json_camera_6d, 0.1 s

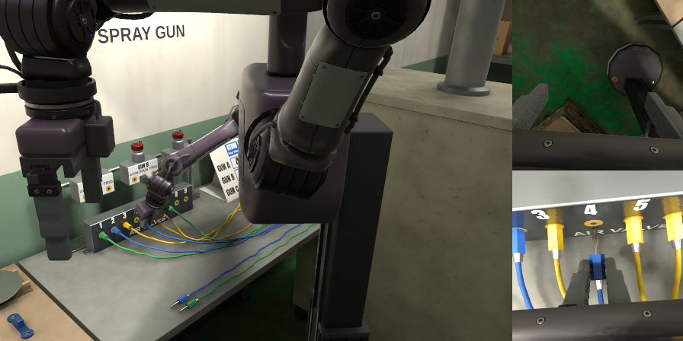R -386 185 1499, -40 66 64, 66 -28 70, 16. L -197 52 473, -3 92 40, -7 -40 91, 110. Base. Camera 846, 3 -92 -40
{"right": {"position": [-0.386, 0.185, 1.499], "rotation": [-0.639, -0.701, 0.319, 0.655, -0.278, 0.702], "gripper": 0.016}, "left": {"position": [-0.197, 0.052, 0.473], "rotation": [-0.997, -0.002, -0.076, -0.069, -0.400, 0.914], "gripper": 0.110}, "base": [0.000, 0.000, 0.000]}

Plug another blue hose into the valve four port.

{"right": {"position": [-0.392, 0.183, 1.503], "rotation": [-0.638, -0.701, 0.319, 0.656, -0.277, 0.702], "gripper": 0.000}, "left": {"position": [-0.197, 0.052, 0.473], "rotation": [-0.997, -0.002, -0.076, -0.069, -0.400, 0.914], "gripper": 0.110}, "base": [0.000, 0.000, 0.000]}
